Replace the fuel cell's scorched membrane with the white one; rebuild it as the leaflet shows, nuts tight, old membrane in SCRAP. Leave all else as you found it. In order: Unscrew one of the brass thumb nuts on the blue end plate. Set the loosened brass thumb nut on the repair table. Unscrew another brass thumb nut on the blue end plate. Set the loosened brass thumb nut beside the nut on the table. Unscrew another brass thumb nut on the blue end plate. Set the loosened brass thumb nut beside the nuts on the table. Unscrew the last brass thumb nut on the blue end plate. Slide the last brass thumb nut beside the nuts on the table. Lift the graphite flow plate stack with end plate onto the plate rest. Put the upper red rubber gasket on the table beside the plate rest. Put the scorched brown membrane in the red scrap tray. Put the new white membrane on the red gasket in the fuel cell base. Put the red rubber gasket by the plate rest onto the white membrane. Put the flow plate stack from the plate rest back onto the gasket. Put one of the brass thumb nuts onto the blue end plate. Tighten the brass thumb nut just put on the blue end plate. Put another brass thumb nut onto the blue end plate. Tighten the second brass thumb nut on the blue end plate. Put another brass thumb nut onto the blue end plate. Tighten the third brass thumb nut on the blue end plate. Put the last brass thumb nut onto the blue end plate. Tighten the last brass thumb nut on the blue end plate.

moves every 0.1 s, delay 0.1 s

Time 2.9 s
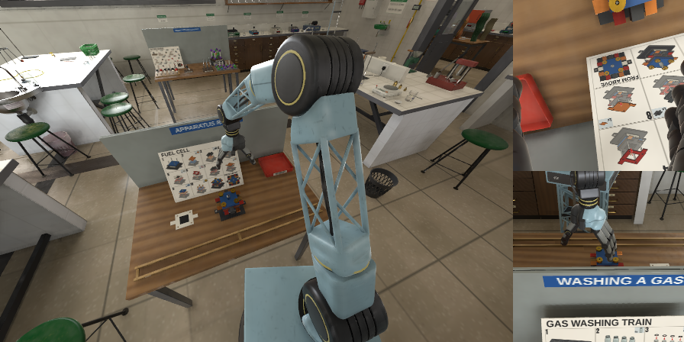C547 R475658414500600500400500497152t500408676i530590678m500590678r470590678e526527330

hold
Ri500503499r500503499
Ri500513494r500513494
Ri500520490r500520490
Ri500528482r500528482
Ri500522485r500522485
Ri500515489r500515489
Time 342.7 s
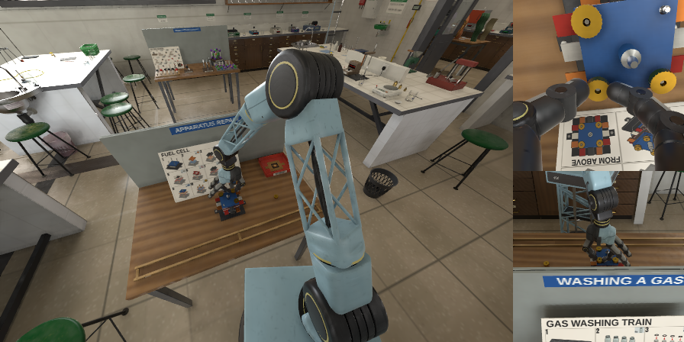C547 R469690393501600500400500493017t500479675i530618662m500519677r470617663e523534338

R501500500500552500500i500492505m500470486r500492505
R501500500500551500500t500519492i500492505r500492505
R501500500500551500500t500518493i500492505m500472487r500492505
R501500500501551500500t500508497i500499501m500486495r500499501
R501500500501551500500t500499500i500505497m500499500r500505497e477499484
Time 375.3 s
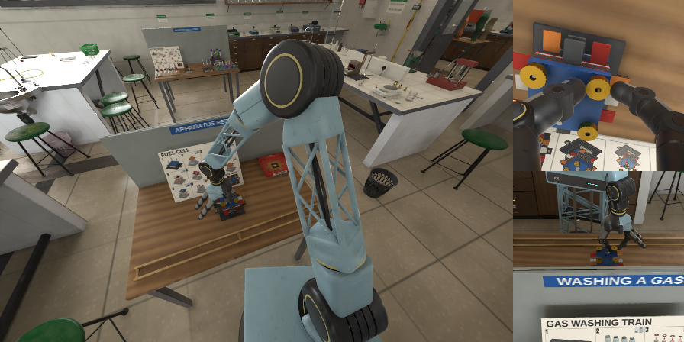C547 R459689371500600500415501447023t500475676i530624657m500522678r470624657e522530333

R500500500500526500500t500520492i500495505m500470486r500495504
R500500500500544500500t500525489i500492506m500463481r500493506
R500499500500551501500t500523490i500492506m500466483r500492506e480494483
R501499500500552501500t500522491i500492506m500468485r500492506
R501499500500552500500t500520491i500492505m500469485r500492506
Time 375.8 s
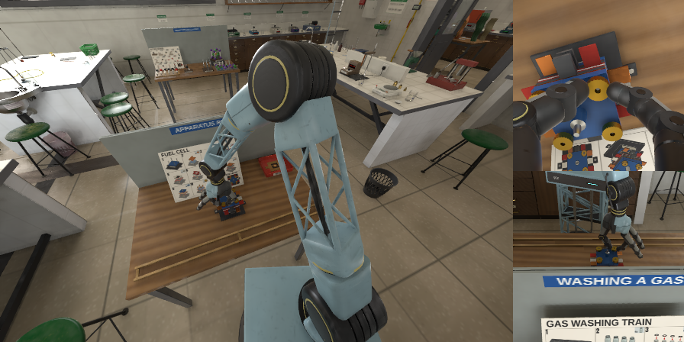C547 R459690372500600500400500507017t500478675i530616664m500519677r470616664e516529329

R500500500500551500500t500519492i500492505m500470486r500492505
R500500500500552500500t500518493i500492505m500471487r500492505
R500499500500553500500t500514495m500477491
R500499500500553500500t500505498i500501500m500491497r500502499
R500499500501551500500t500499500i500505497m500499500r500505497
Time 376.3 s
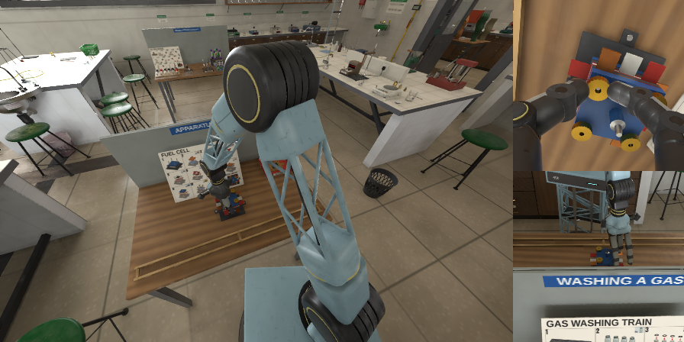C547 R459690372500600500450501587018t500478675i530606670m500519677r470606671e507528321

R500500500501533500500m500501500
R500500500500509500500r500503498
R501500500500481500500t500499499i500501499m500500499
R501500500500458500500t500498499m500502499
R501500500500447500500t500497500m500503500
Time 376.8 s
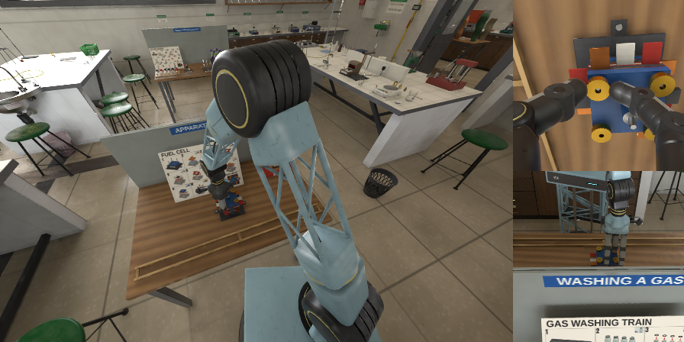C547 R459689372500600500468500595022t500476675i530611667m500522678r470611667e503528318

R500500500500446500500t500497500m500502499
R500500500500447500500m500501500
R500500500500448500500i500507496m500502500r500507495
R501500500500449500500t500499501i500510493m500502501r500510493
R500500499500449500500t500498501i500512491r500512490
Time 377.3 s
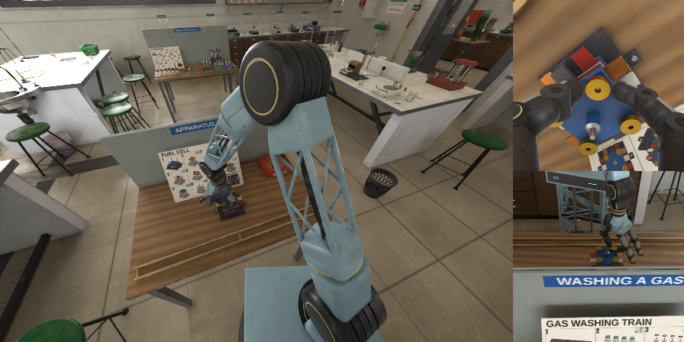C547 R459689372500600500406500534028t500473675i530613666m500524677r470612667e513528326

R500500499500449500500t500502501m500497501
R500500500500449500500t500504500
R500500501500463500500i500503497m500495500
Rt500505500m500496500
R500500499500511500500t500508498i500499500m500487496r500499501
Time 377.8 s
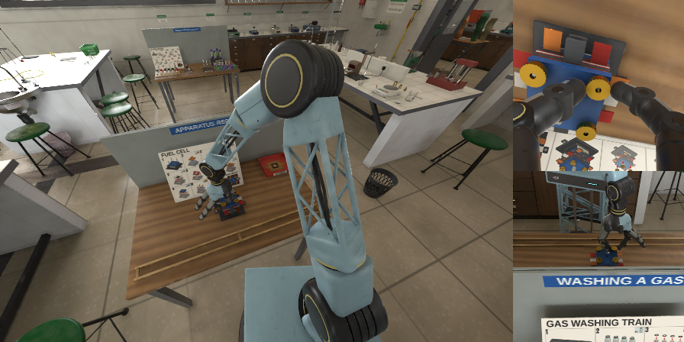C547 R459690371500600500415500447024t500475676i530624658m500522678r470624657e522530333

R500500500500534500500t500520492i500498502m500469485r500496504
R500500500500548500500t500529486i500495504m500456474r500493506
R500499500500552500500t500525488i500493505m500462479r500492506
R501499499500552500500t500523490i500492506m500466483r500492506
R500499499500551500500i500492506r500492506
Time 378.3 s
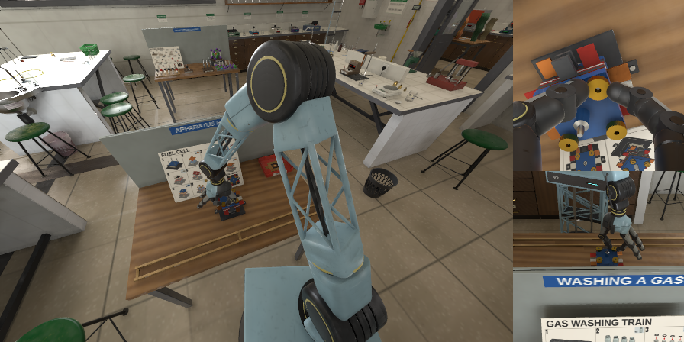C547 R459689372501600500401500515016t500479674i530615665m500519677r470617663e516529328

R500501500500551500500i500492505m500465483r500492505
R502504500500553500500t500513495m500475488r500492505
R502505499500554500500t500510496i500498501m500477489r500495503
R502505499500554500500t500502499i500507495m500489495r500504498
R502505498500545500500t500491503i500515489m500505501r500512492
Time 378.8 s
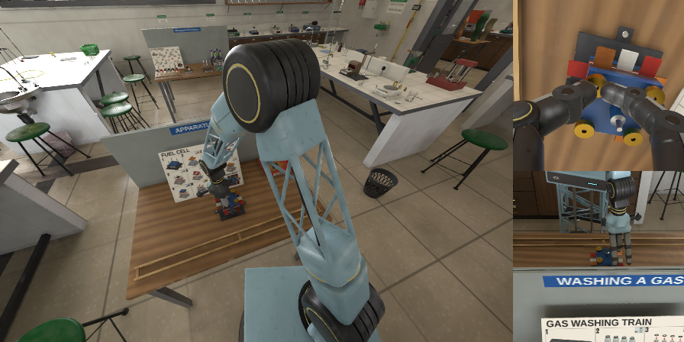C547 R459688372500600500458500591002t500486672i530607671m500512675r470607669e507527320

R501505498500524500500t500486504i500515489m500514503r500514490
R501505498500498500500t500484505i500513490m500516504r500513490
R501505499500470499500t500481505m500517504
R501505498500452499500t500479506m500506501
R502505497500445499500t500478506m500500501
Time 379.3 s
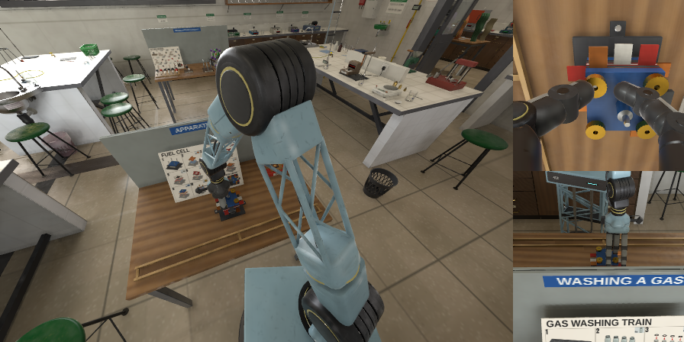C547 R459688372500600500461500592024t500481672i530624657m500528678r470625657e505527318

R501503499500445500500t500489503m500497500
R500500499500447500500t500502500
R500500500500448500500t500507499e516503513
R500500500499448500500
R501500500499449500500t500503499m500497500
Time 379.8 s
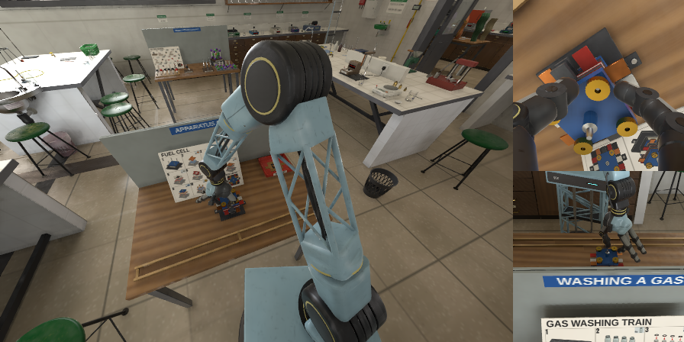C547 R459689371500600501401500517034t500469677i530625657m500526678r470625657e513528326

R501500501500449500500t500505500m500494500
R500500500500453500500t500506500
R500500499500471500500m500495500
R500500500500490500500t500502499m500498499
Rt500505498i500498501m500490496r500498501
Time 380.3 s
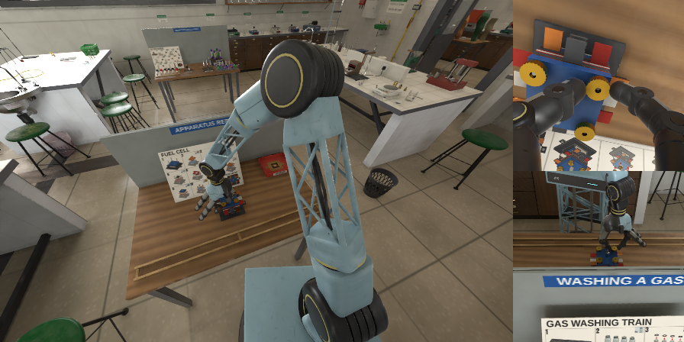C547 R459689371500600500416500446023t500475676i530625657m500521679r470625657e522530333

Rt500510496i500495505m500482493r500494505
R501500500500504500500t500517494i500491507m500475490r500492506
R501499500500521500500t500521491i500492507m500468485r500492506
R501499500500541500500t500520492i500492506m500470486r500492506
R500499500500551500500t500518493i500492505r500492506
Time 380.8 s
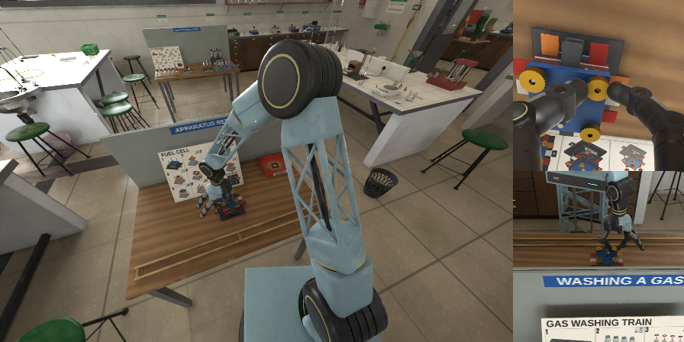C547 R459689371500600500407500464018t500478675i530615665m500519677r470616663e521530332

R500499500500552500500t500516494i500492505m500472488r500492505
R501499500500551500500i500492505m500473488r500492505
R501499500500551500500t500515495i500492505m500474489r500492505
R501500500501552500500t500514495i500492504m500475489r500492505
R501500500501552500500t500513495i500495503m500477490r500492504
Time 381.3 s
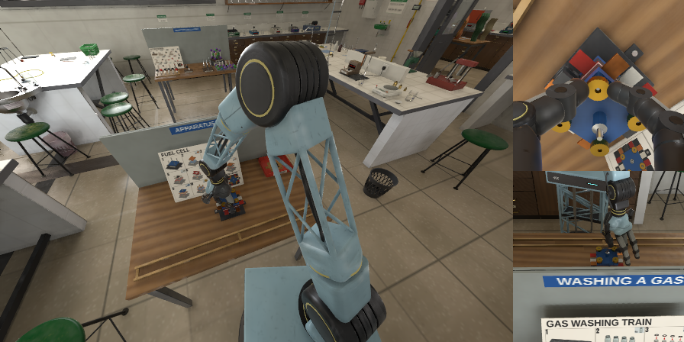C547 R459689372501600500418501557018t500478675i530603673m500519678r470605671e512528324

R501499500500551500500t500506498i500501500m500488496r500499500
R501499500500551501500t500500499i500505498m500499500r500505497
R501499500500539500500t500499500m500501500
R500500500500518500500
R500500500500492500500t500499500m500500499
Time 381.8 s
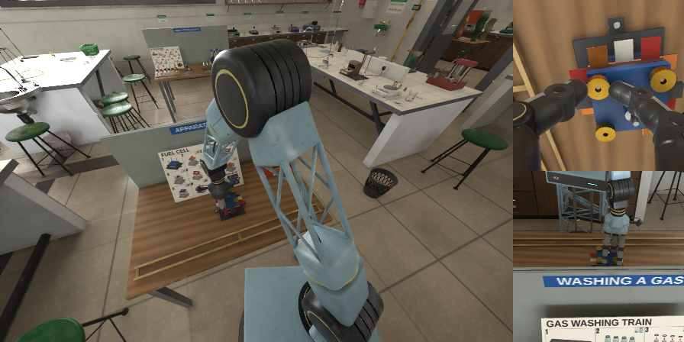C547 R460689372500600500484500599021t500477675i530604672m500521679r470604671e503527317

R501500500501466500500t500498500m500501500
R500500500501451500500t500496500m500503500
R500500500500446500500t500496500m500504500
R500500500500446500500
R500500500500447500500t500499500i500508494r500508495
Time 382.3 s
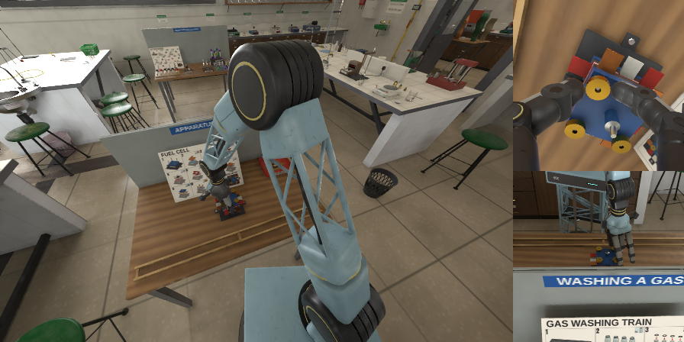C547 R459689372500600500425500566028t500473675i530605672m500524678r470606670e509527322

R500500499500449500500i500509493r500513492
R500500500500449499500t500500501i500511492r500513491
R501500500500449499500t500501501i500515488m500497500r500512490
R500500500499449500500t500504501m500495500
R500500500499456500500m500495500
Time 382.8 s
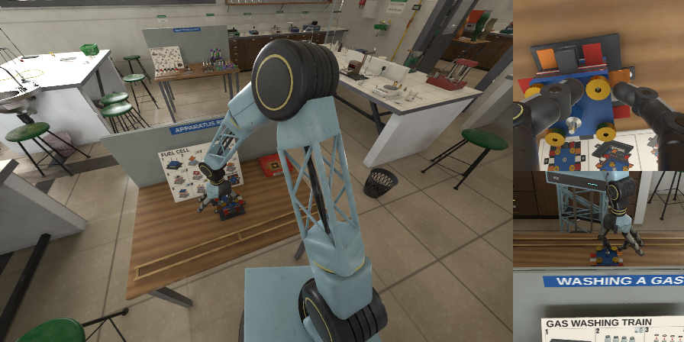C547 R459689372501600501401501485030t500472676i530617664m500525678r470618663e518529330

R500500500500475500500t500505500m500496500
R500500499500499500500t500505498i500500501m500491497r500505496
R500500500500526500500t500513495i500495504m500479492r500502499
R500500500500544501500t500520491i500493506m500469485r500497502
R500500500500551500500t500518493i500492506m500471487r500492506
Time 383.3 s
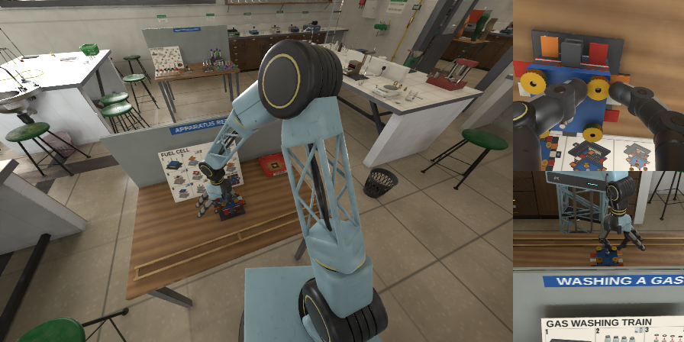C547 R459689371501600500405501469020t500477675i530622659m500520678r470621661e521530332

R501500500500552500500t500519493i500492506m500472487r500492506
R501500500500552500500i500492506m500472487r500492506
R501500500500552500500i500492505r500492505e479497483
R500501500500552500500t500516494i500492505r500492505
R500502500500553500500t500511496m500479492r500495503
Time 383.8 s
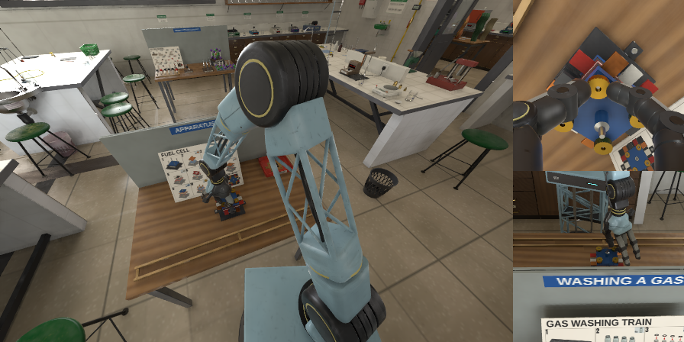C547 R459688372500600500421500561011t500481674i530610668m500516676r470608669e511528324

R501504499500553500500t500500501i500501500m500497500r500501499
R502504499500551500500t500493502i500505497m500506502r500505497
R501505498500533500500t500493502m500507502
R501505499500509499500t500492502m500507502
R501504499500480499500m500507502
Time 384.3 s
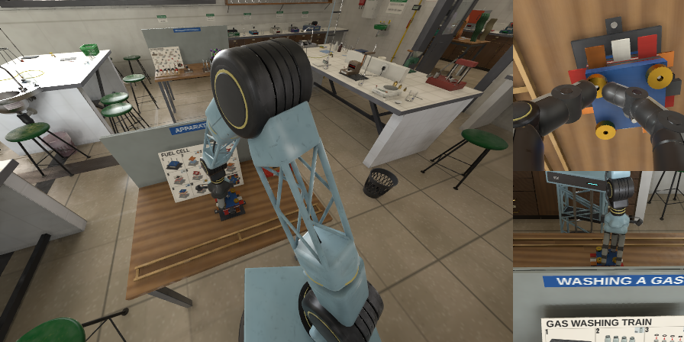C547 R459688372500600500487500599005t500486672i530611667m500515675r470610668e503527317

R501504498500458499500t500489503m500507501
R502504498500447500500t500486504
R502504498500444500500t500484504
R501504499500445500500t500484505
R500502500500447500500
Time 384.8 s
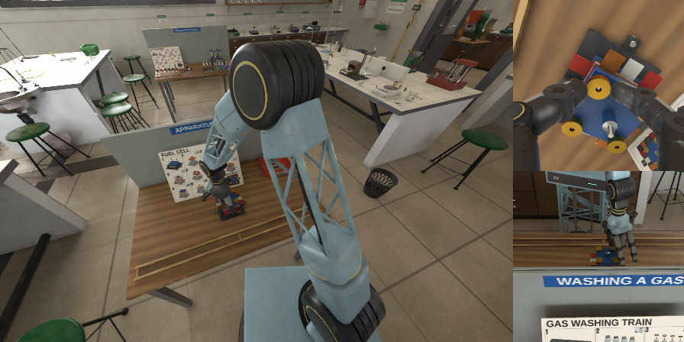C547 R459689372500600500420500560026t500474674i530612667m500523677r470611668e509527322

R500500500500448500500t500501500i500503498m500501500r500503498
R501500500500448500500t500500501i500513490m500502501r500514489
R500500500500449500500t500504500m500498501
R500500500500450500500t500505500m500497501
R500499500500463500500t500506500
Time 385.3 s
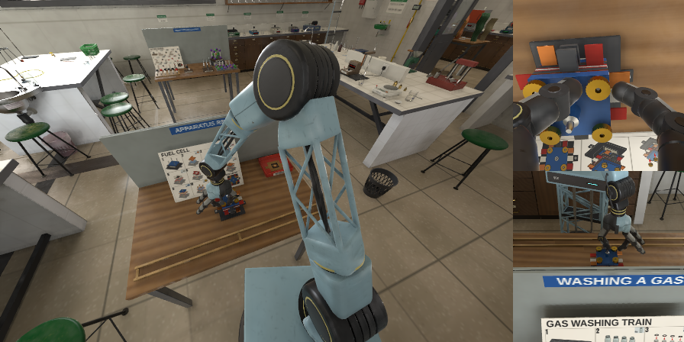C547 R459689371500600500405500468029t500471676i530623658m500524678r470623659e519529330

R500500500500484500500t500505500m500497500
R500500499500510500500t500504499i500499500m500494498
R500500500500535500500t500513495i500495504m500479492r500497503
R500500500500548500500t500520492i500493506m500469486r500493506
R500500500500552500500t500518493i500492506m500471487r500491508
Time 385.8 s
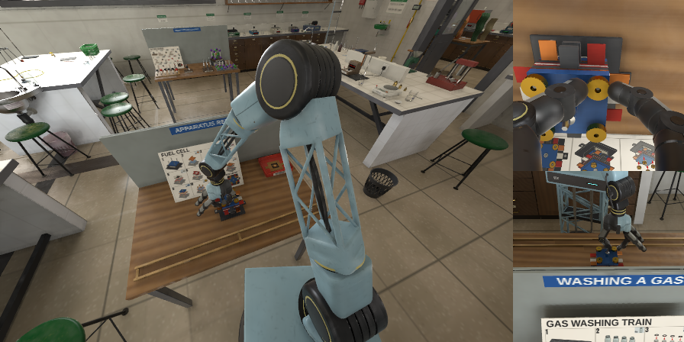C547 R459689371500600500403500476018t500477675i530622659m500519677r470623658e520530331

R501499500500552500500i500492506m500473488r500492506
R501499500500551500500t500515494i500492506m500475489r500492506
R501500500500551500500t500514495i500492505m500477491r500493505
R501500500500553500500t500513495i500492505m500478491r500497502
R501500500500554500500t500508497i500497502m500486495r500501500
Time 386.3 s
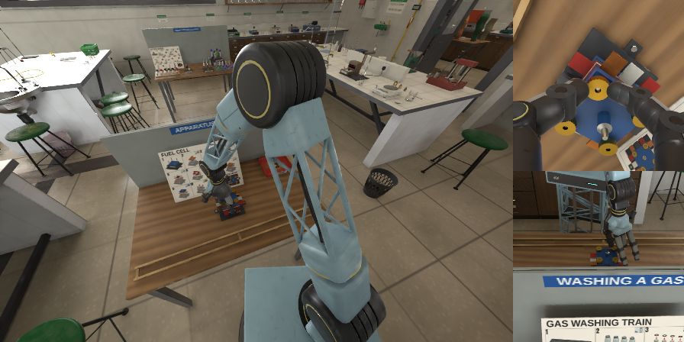C547 R459689372501600500425501567017t500478675i530610668m500519678r470608671e510528323

R501500500500553500500t500501499i500504498m500497499r500504498
R500499500501545500500t500499500i500506496m500500499
R500499500501524500500i500504497m500500499
R500500500500498500500t500499500m500500499
R501500500500471500500m500500499
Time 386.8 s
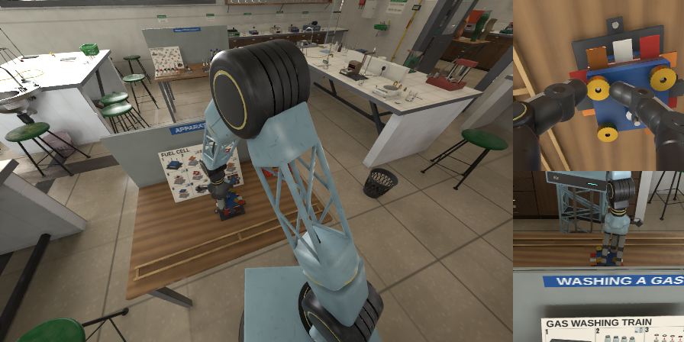C547 R459689372500600500487500599022t500476675i530612666m500521678r470609669e503527317

R501500500500453500500t500496500m500503500
R500500500500446500500
R500500500500446500500t500498500
R500500500500447500500i500503498m500502500r500505497
R501500499500448500500i500507495r500508494
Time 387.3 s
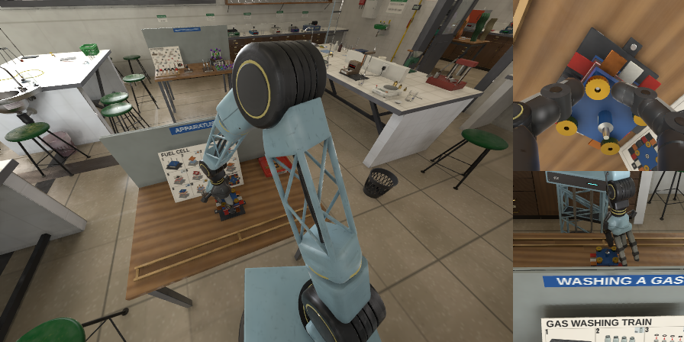C547 R459689372500600500415500553028t500473675i530613666m500524677r470609669e510528323

R500500500500449500500t500499500i500508494
R500500500500449500500t500501501i500509493m500499501r500512490
R500500500500449500500t500504501m500497501
R500500500500453500500m500496500e514505513
R500500500500471500500t500502500m500499500r500503497
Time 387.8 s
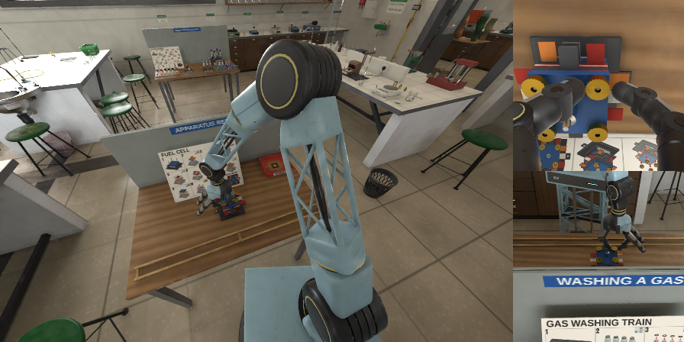C547 R459689371500600501408500461026t500474676i530624658m500524678r470623659e520530331

R500500500500489500500t500509497i500498502m500486496r500498501
Rt500517493i500493506m500474489r500493506
Rt500520492m500471487r500492506
R500500500500505500500i500492506r500492506
R500500500500522500500t500519493i500492506r500492506
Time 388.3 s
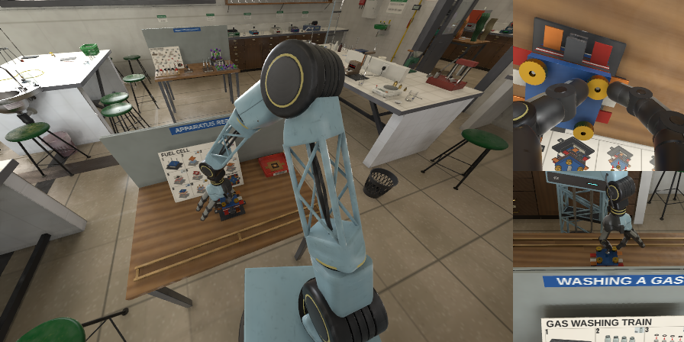C547 R459689371500600500416500445018t500478675i530619662m500519677r470619662e522530333

R500500500499541500500t500517493i500492506m500475489r500492505
R500500500499550500500t500516494i500492505m500476490r500492505
R501502500500552500500t500512495i500492505m500482493r500492505
R502504500500552500500t500506498i500493504m500488495r500492505
R502504500500553500500t500502500i500492505m500491497r500492504
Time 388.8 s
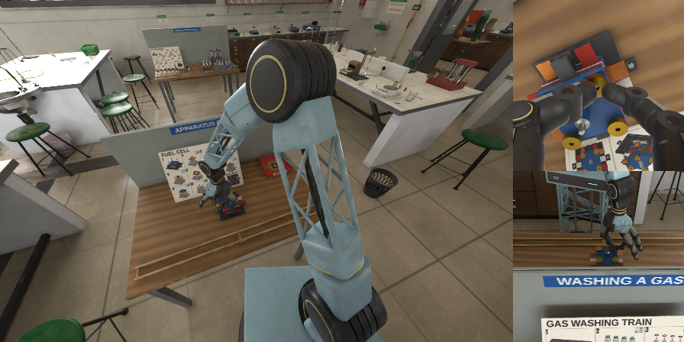C547 R459688372500600500402500521004t500486672i530607670m500513675r470606670e516528327

R502504500500553500500t500498501i500492504m500496499r500491504
R502504499500553500500t500497502m500498500r500492504
R502505499500552500500t500496502i500500499m500499500r500499501
R501506499500552500500t500492503i500513492m500505502r500513493
R500505498500541500500t500487503i500517490m500511502r500521488
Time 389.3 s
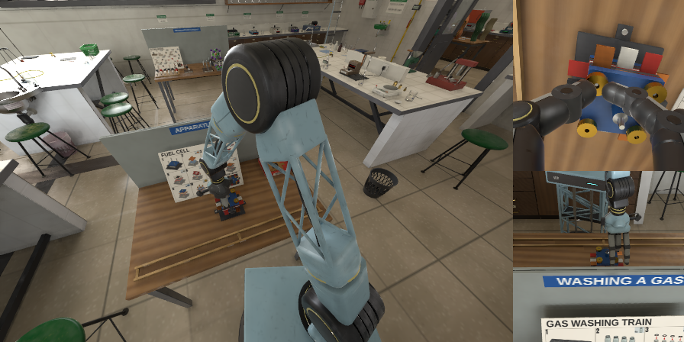C547 R459688372500600500461500592005t500486672i530599674m500514675r470597675e506527319

R499505498500520500500t500486504i500517489m500512503r500522486
R499505498500493500500t500484504i500514490m500511502r500518487
R500504499500467499500t500486504i500511491m500505501
R501501500500451500500t500493501
R501500500500446500500t500499500
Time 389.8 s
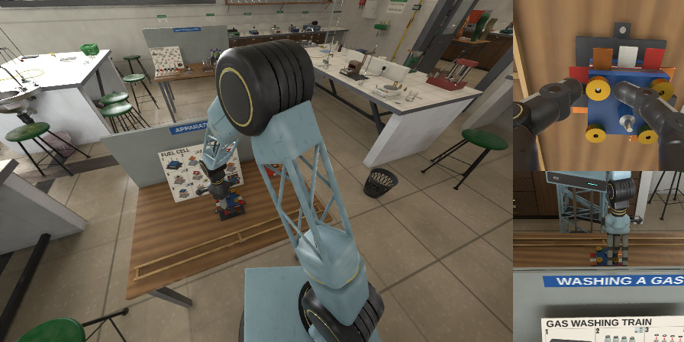C547 R459689372501600500457500590033t500470676i530622659m500526678r470624658e504527318

R501500500500446500500t500503499
R500500499500447500500
R500500500500449500500
R500500500500449500500
R500500500500449500500t500503500m500497500
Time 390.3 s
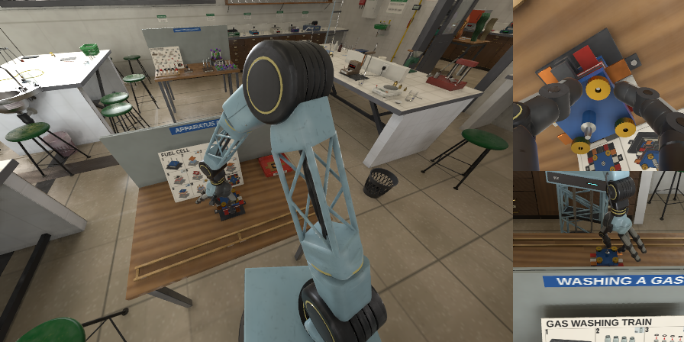C547 R459689372500600501401500513032t500471676i530624657m500526678r470625657e514528326

R501500500499449500500t500505500m500495500
R501500500500456500500m500495500
R500500500500475500500t500505500m500495500
Rt500505498i500499501m500492497r500499501
Rt500515494i500496504m500476490r500496503
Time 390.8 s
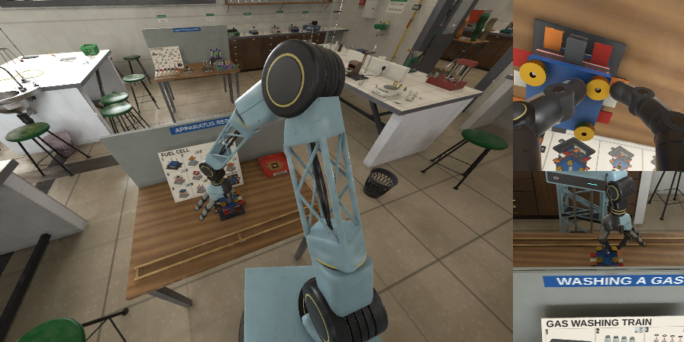C547 R459689371500600500416500445022t500476676i530624657m500521678r470625657e522530334

Rt500523490i500493506m500465483r500492507
R500500500500500500500t500525489i500492506m500464481r500492507
R500500500500506500500i500492506m500464481r500492506
R501500500500526500500i500492506r500492506
R501502500500544500500t500519492i500492505m500471486r500492505
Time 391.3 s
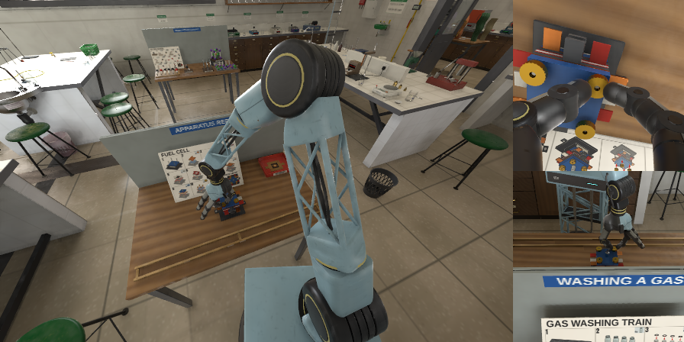C547 R459688371500600500412500452003t500486672i530615664m500512675r470615665e522530333

R502504501500551500500t500512495i500492505m500476488r500492505
R503504501500553500500t500507497i500492505m500482492r500492505
R503504500500553500500t500504499i500492505m500486495r500492505
R503504500500553500500t500502500i500492505m500490497r500493504
R502505499499554500500t500501500i500491504m500492497
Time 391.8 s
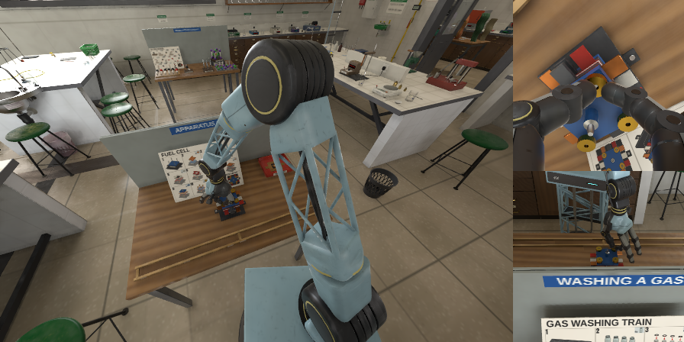C547 R459688372500600501409500542004t500486672i530603672m500513675r470603673e514528325

R503506500499554500500t500499501i500493503m500495498
R503506500500553500500t500497502i500495502m500498500r500497501
R502505499500552499500t500496502m500499500
R501505498500538499500t500494502i500504499m500501500r500503498
R501506499500518500500t500490503i500517491m500507502r500515491
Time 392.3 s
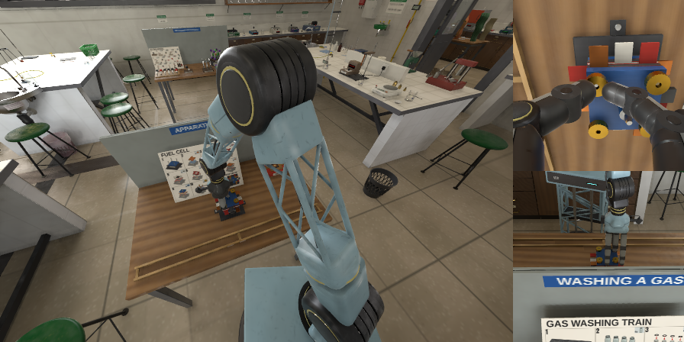C547 R459688372500600500480500598005t500485673i530595676m500514675r470598675e505527318

R501506499500505500500t500487503i500521487m500512502r500521487
Rt500486504i500524484m500513503r500519487
Rt500483504r500515489
Rt500481505
Rt500479505i500504497
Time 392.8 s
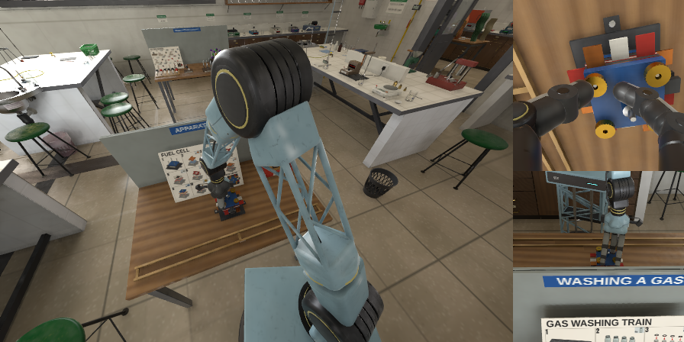C547 R459688372500600500489500599022t500480673i530622659m500526678r470622659e503527317

R500498499t500488503
R501489499t500500501
R500482499500499500500t500505499
R498477498500496500500t500503499m500503500
R494468496500494500500t500498499m500506500
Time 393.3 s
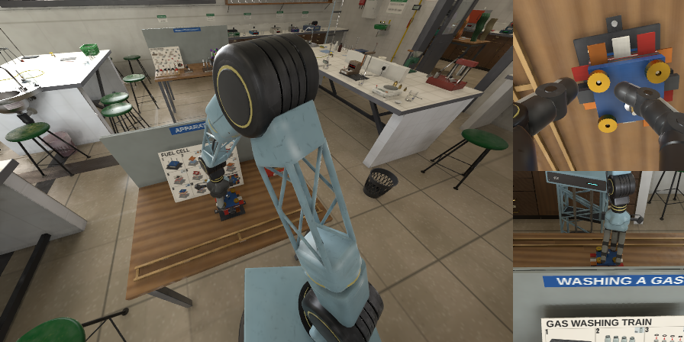C547 R459684372500600500487500599036t500468677i530625657m500527678r470624657e504526315

R491460492500494500500t500493500m500509500
R488457490500494500500t500490500m500511500
R487458489500493500500t500488500m500512500
R487462489499493499500t500488500m500512500
R488468490499494499500t500487500m500512500
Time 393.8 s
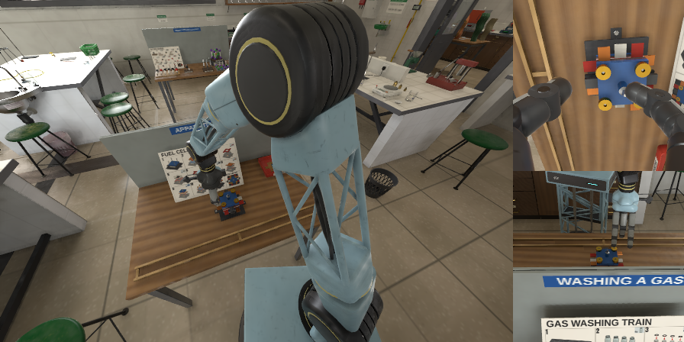C547 R454663367500600501475499597059t500458676i530625657m500540678r470625657e512518304

R490477493499494500500t500487500m500512500
R493486494500494500500t500487500m500512500
R496493496500496500500t500488500m500511500
Rm500508500
hold
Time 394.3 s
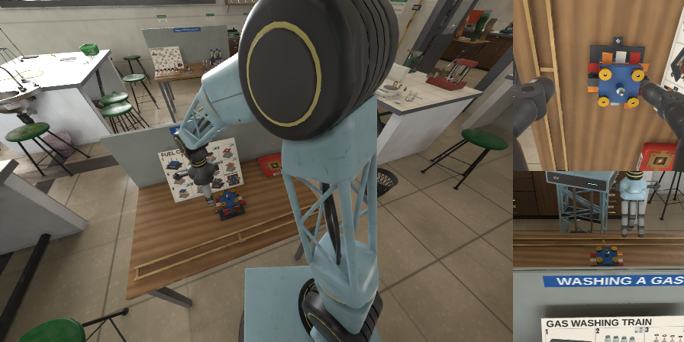C547 R450654364500600501467500594093t500441676i530625657m500557678r470625657e516515299

hold
hold
hold
hold
hold
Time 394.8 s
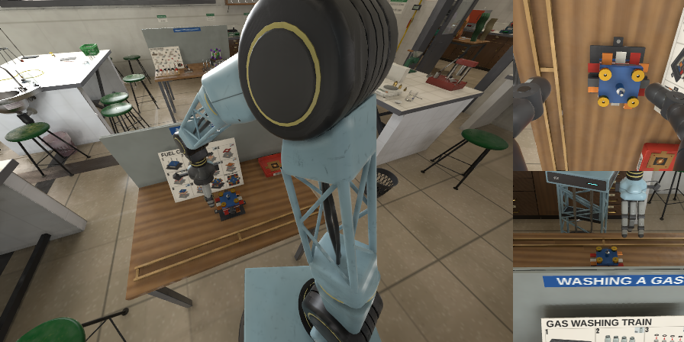C547 R450654364500600500467500594099t500438676i530625657m500560678r470625657e516515299

hold
hold
hold
hold
hold
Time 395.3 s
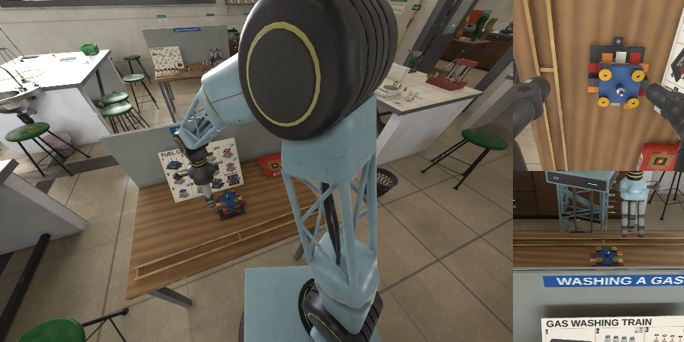C547 R450654364500600500467500594099t500438676i530625657m500560678r470625657e516515299

done
